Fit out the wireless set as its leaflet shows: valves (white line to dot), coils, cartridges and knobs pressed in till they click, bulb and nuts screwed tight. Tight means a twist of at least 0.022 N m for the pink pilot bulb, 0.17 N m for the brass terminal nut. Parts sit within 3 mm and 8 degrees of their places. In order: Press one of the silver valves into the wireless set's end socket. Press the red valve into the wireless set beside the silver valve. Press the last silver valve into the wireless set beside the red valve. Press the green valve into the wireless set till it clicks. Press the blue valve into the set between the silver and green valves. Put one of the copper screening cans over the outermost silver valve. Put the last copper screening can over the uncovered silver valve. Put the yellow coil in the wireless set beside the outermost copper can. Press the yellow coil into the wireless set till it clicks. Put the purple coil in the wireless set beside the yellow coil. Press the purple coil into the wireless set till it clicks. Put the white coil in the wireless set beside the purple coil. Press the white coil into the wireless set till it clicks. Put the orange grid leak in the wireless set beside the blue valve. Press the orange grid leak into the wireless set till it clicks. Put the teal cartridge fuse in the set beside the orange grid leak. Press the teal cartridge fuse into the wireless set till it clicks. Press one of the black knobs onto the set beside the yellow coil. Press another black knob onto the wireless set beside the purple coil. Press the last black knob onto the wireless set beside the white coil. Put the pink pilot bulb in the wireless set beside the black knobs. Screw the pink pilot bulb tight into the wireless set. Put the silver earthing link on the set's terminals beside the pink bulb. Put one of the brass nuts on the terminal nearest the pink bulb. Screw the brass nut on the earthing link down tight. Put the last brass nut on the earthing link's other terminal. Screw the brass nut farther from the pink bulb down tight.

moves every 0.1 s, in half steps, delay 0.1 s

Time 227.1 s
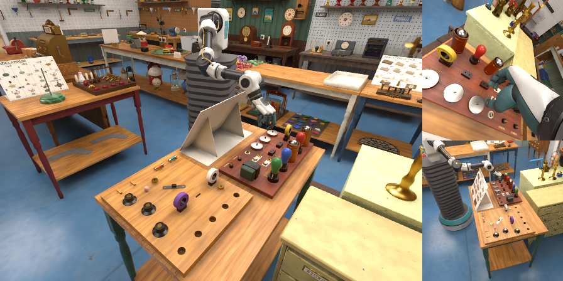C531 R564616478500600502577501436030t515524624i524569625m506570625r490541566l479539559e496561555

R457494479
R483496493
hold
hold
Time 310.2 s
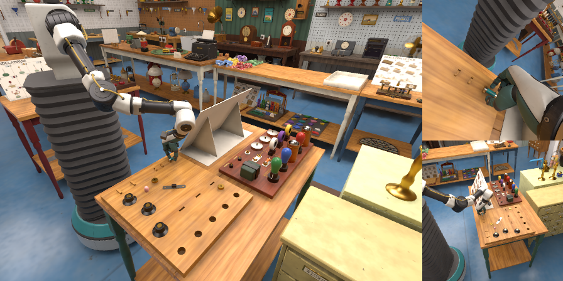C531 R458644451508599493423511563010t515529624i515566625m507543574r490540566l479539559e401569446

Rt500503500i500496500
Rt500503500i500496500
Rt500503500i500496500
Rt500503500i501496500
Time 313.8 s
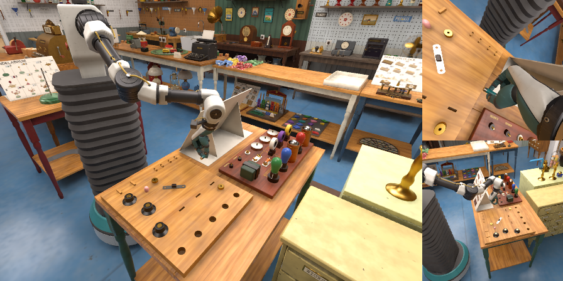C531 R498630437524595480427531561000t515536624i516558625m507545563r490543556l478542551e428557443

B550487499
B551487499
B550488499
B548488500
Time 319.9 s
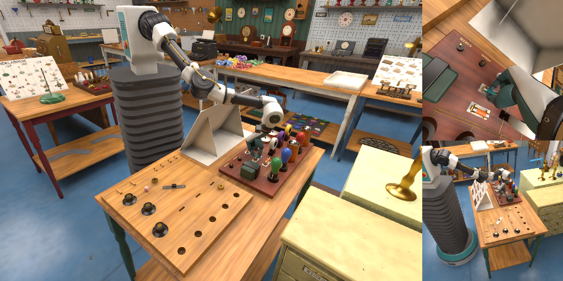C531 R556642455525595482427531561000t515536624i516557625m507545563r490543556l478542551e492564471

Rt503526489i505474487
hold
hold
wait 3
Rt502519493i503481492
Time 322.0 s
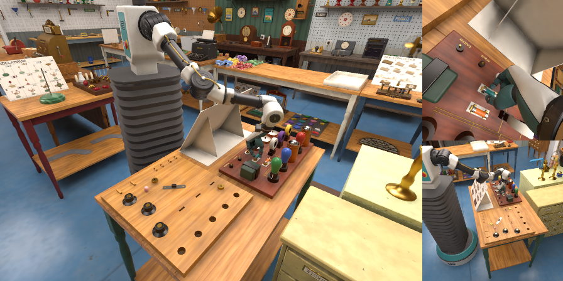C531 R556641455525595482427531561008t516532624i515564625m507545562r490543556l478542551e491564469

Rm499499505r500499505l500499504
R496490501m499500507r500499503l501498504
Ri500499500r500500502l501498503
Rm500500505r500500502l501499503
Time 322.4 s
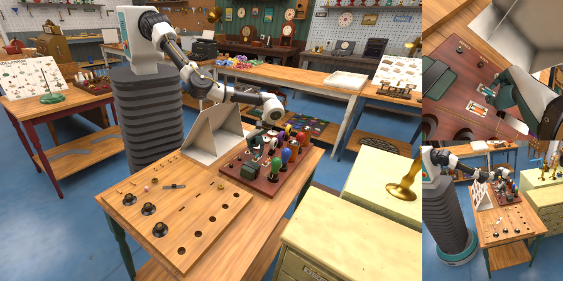C531 R556639455525595482427531561008t516531624i515564625m506543569r490541561l478540555e490563467

Rm500500503r500499504l500500503
Rt499504500i500495500
hold
Rt500504500i501495500r500500501
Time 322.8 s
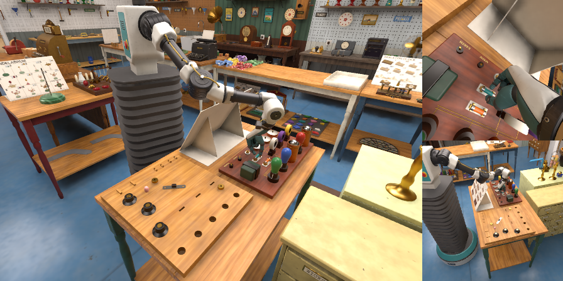C531 R556638455525595482427531561006t515532624i515562625m506544574r490540565l479539559e490563467

Rt500504500i501495500
Rt500504500i500495500
Rt500504500i500495500
Rt500504500i501495500
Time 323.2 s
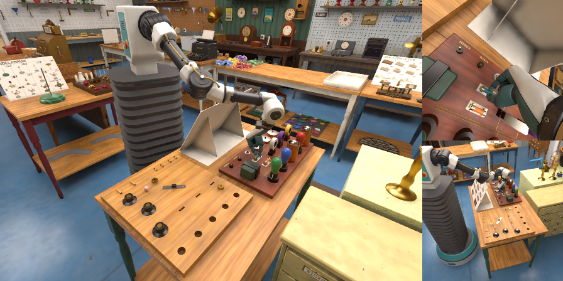C531 R556638455525595482427531561000t515537624i516555626m506544574r490540566l479539559e490563467

Rt500504500
R498498501i500498499
R498504501t501506498i501494498r500500499
R497506503t500505499i500496499m500500498r500501498l500501498
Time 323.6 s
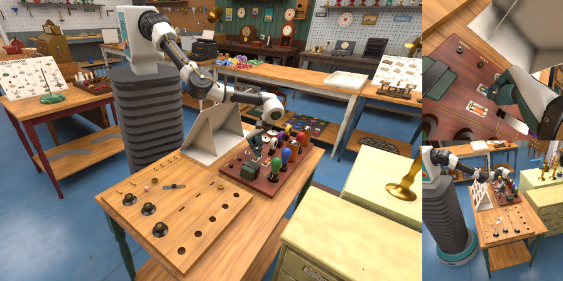C531 R556639455525595482427531561000t515539625i517551626m506544574r490540566l479539559e490563467

R497508503t500507498i501494498
R498510501i501494498m500500497r500500498l500501498
R498514501m500500497r500500497l501500498
R500516500i501495498m500500497
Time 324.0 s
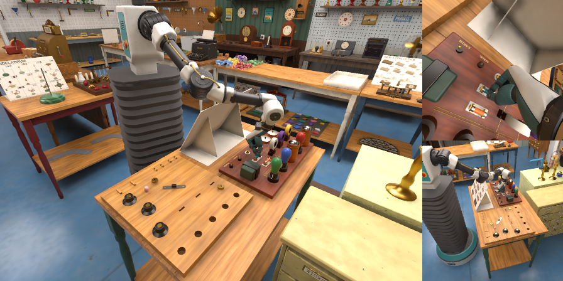C531 R556640455525595482427531561000t515539625i517549625m506544572r490541564l478540557e491564469

R499518498t501507498r500501498l500500498
Rt501510496i501493497l500500499
R502498499500500500500
R501498497t501512497i501494498
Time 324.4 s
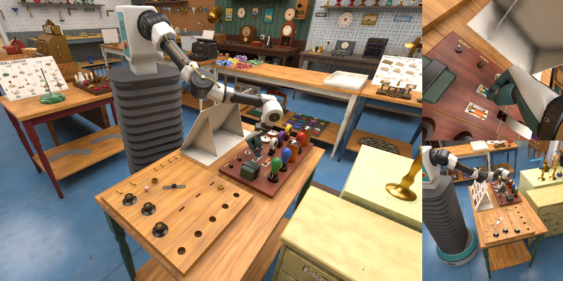C531 R556641456525595482427531561000t514537625i517547624m506544569r490541561l479540555e492564471

R501500497
hold
hold
hold
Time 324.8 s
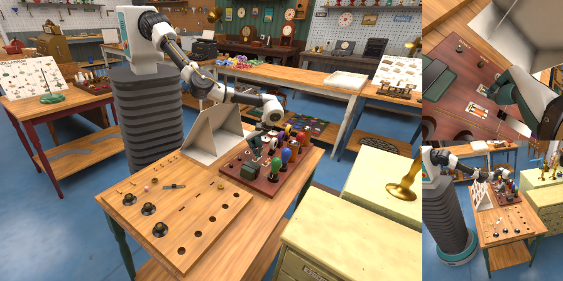C531 R556640455525595482427530561000t514539625i517549625m506544569r490541561l479540555e491564470

R499500498
R499492498t501506498i501496499m500500501r500500501l500500501
R499466498t501496499i499507501m500500503r500500502l500500502
R499438498t501488499i498516500m500500505l501499503
R496420501t500488499i497520501r500500502l501499503
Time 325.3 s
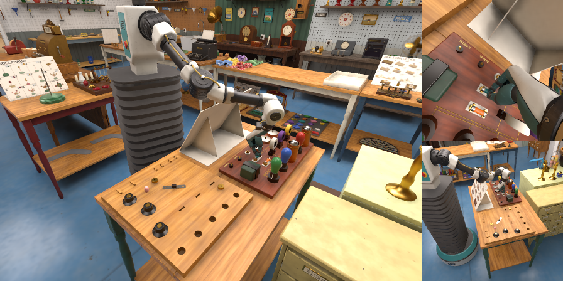C531 R556638455525595482427530562000t515538625i517550625m506544570r490541562l478540556e490563468

R493422504t500491500i499512499r500500502l500500502
R495448504r500500502
R497476503500500500500l500500501
Rr500499501
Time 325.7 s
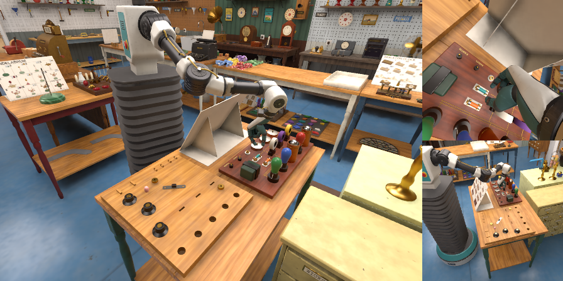C531 R556625455525595482427531561013t515527624i515567626m506544574r490541565l479539559e487554458

hold
R498498501
B500500498
B500501491
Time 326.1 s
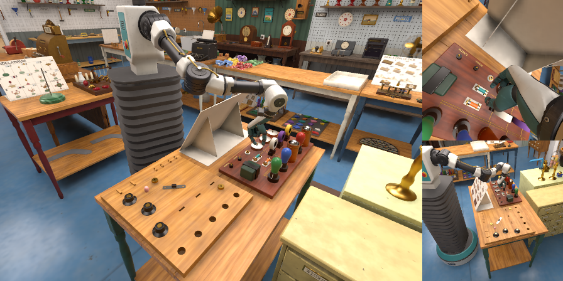C531 R556625455525595482427531561014t515526624i515567625m506544574r490540566l479539560e487554458

B501501482
B502502473
B502503464
B503503455
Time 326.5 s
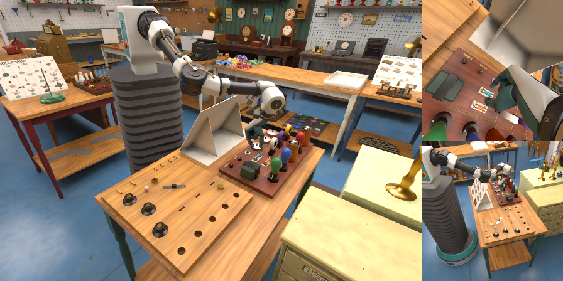C531 R551625449524595481430531565014t515526624i515567625m506544574r490540566l479539560e483554455

B503503447
B504504440
B504505434
B504505429
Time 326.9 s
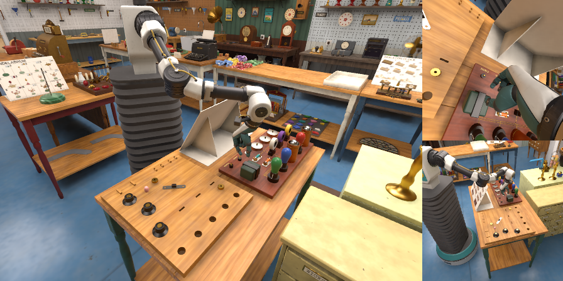C531 R534625431521595477441531575014t515526624i515567625m506544574r490540566l479539560e467554448

B504505425
B505505422
B505505419
B505505419
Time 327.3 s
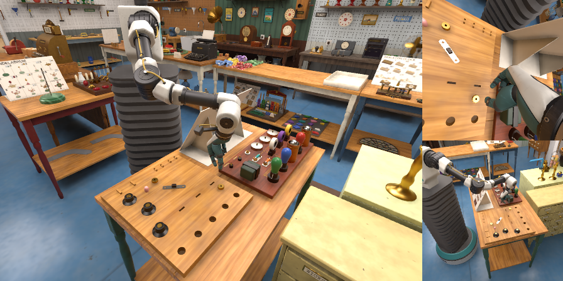C531 R504625411515595473460531586014t515526624i515567625m506544574r490540566l479539560e443554442

B505505420
B505505422
B505505424
B504505428
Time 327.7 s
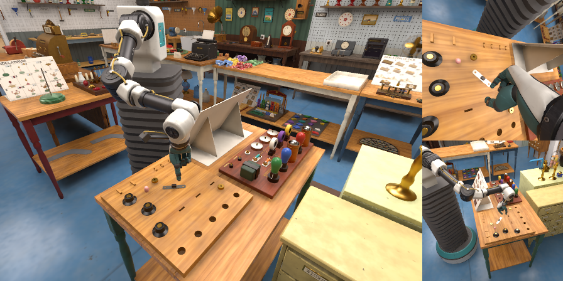C531 R468625397508595470482531593014t515526624i515567625m506544574r490540566l479539560e416554442

B504505432
B504504439
B503504447
B502503454
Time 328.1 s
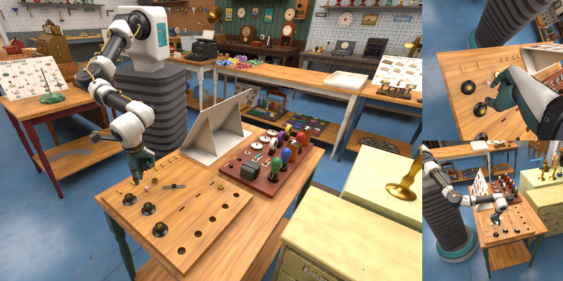C531 R436625392502595469501531595014t515526624i515567625m506544574r490540566l479539560e394554447

B502502462
B502502471
B501502480
B501501490
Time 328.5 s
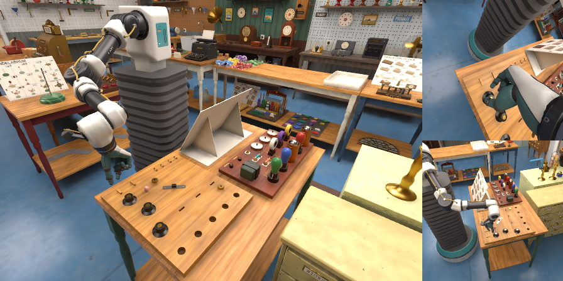C531 R417625393498595469513531594014t515526624i515567625m506544574r490540566l479539560e382554452

hold
hold
R501496502
hold
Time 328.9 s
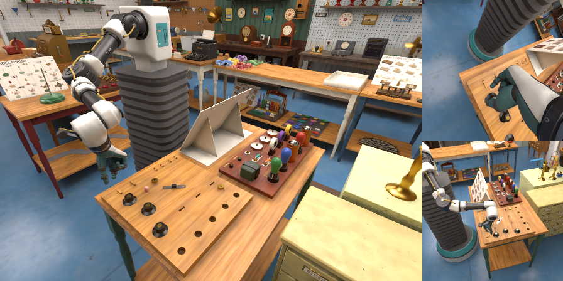C531 R414625393498595469514531594014t515526624i515567625m506544574r490540566l479539560e381554453

hold
hold
Rt500499500i500503500m500500501
Rt500490502i500513502m499501513
Rt500476502i503525502m498514535
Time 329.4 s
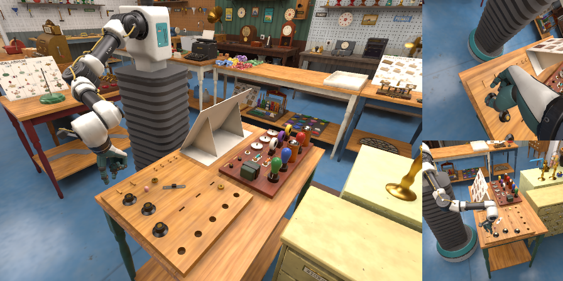C531 R414625393498595469514531594016t515525624i515569626m506544575r490540566l479539560e381554453

Rt500468499i506531499m498545546
Rt500473497i505522497m499555534
Ri505513497m502540513
Rm502523501
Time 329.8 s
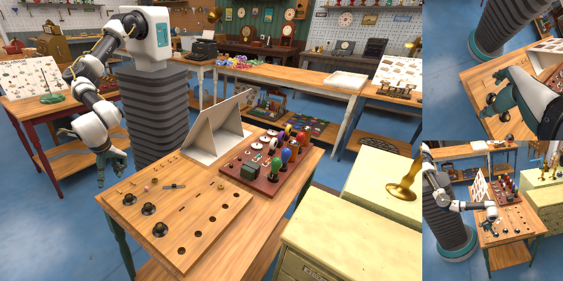C531 R414625393498595469514531594091t515491624i521602625m504592626r490540566l479539560e381554453

hold
hold
hold
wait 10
R506498500501516497500t500517501i501488501m500488500
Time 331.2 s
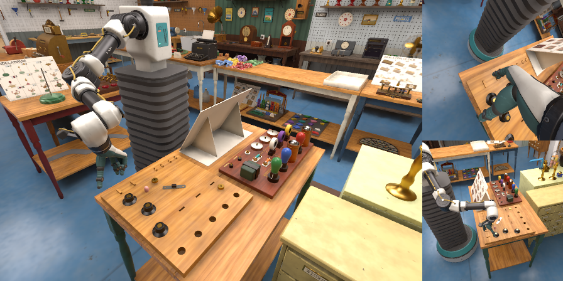C531 R414625393498595469514531594096t515488623i523605624m506607625r490540566l479539560e381554453

R514498497501530496500
R520498496500538494500t500514501i500488500m500488500
R520498496500538494500t500512500i500490500m500488500
R519498494500540494500t500507500i500489500m500488500
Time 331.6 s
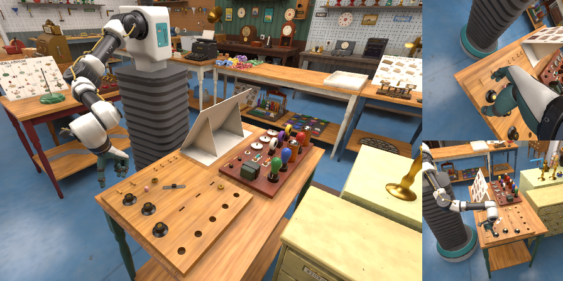C531 R416625392495595470531530590074t515505624i524592626m506594625r490540566l479539560e381554453

R519498494502540493500t500505500i500489500m500488500
R518498496502540493500t500504500i500496500m501495500
R520498496500538494500i500496500m501496500
R518498496500538494500t500503500
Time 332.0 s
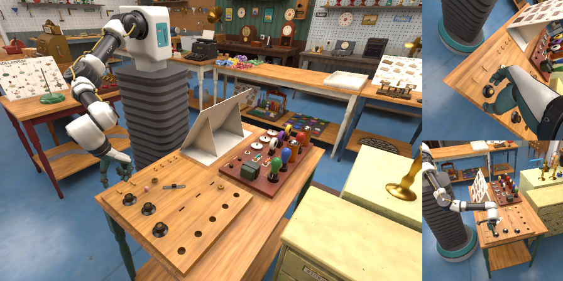C531 R420626390491596473555527579052t515513625i524580626m506580625r490540566l479539560e382554452

R519498494500540494500t500502500i500497500m500497500
R517500494500540494500t500499500i500499500m500499500
R518500496500538494500t500501500
R518498496500538494500
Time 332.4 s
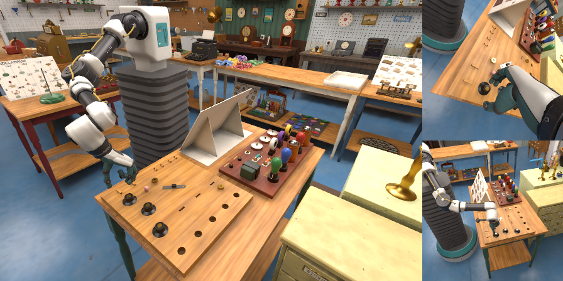C531 R424626389488596477576524560047t515515625i524577626m507578625r490540566l479539560e380553452

R519498494500538494500t500501500
R519498494500538494500
R520498496501538491500
R517498494501540491500
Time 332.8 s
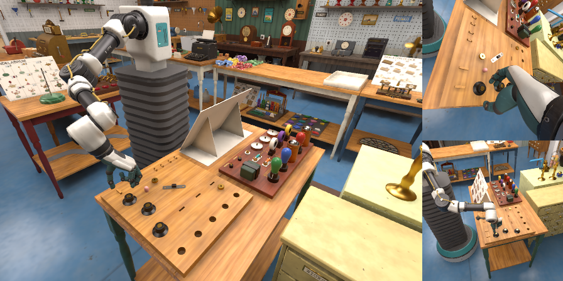C531 R427627387487597481590520538047t515516625i524577626m507578625r490540566l479539560e378553453

R517500494500540494500
R517500494500538494500
R520498496500538494500
R517498494500538494500
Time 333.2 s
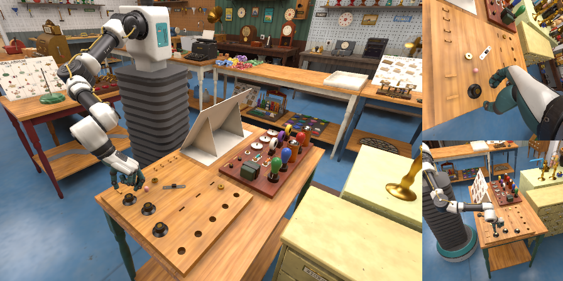C531 R431627386487598485598515512047t515516625i524577626m507578625r490540566l479539560e376553454

R517498494500538494500
R517500494500540494500
R520500496500540494500
R520500496500540494500
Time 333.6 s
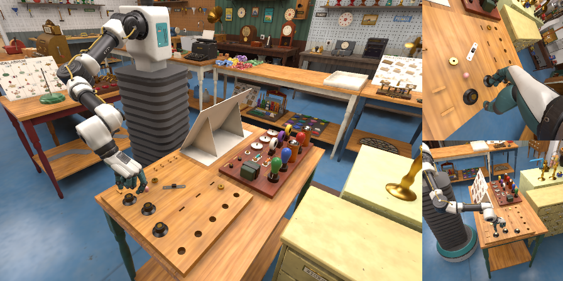C531 R434628384488599489598511485047t515516625i524577626m507578625r490540566l479539560e375554455

R519498494500538494500
R517498494500538494500
R517498494502538493500
R518500496502540493500
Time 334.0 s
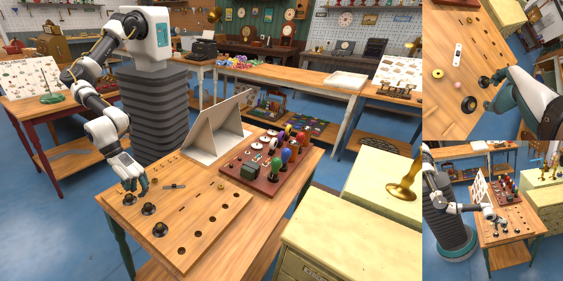C531 R438628382490599493591507459047t515516625i524577626m507578625r490540566l479539560e375558457

R519498494500540494500
R519500494500540494500
R517500494500538494500
R517500494501540496500
